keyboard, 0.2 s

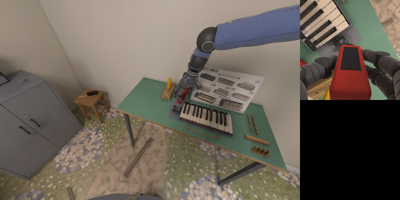R 206 483 550, -9 99 14, -89 -1 -46, 36, tips 0 -29 176, 15 29 178, -15 29 178. Base. Camera 704, -1 69 73, 100 1 0

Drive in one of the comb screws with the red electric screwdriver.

> d28 r8 w36 e12 x15
